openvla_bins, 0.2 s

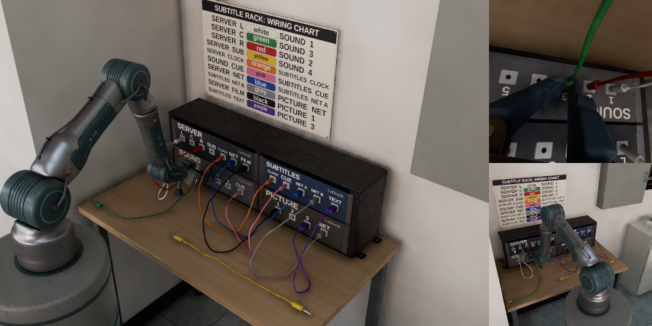R -154 46 2051, 45 9 89, -78 -45 44, 13. Base. Camera 1170, -1 -85 -52

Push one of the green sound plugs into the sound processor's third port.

130 126 129 128 128 128 9 128 128 128
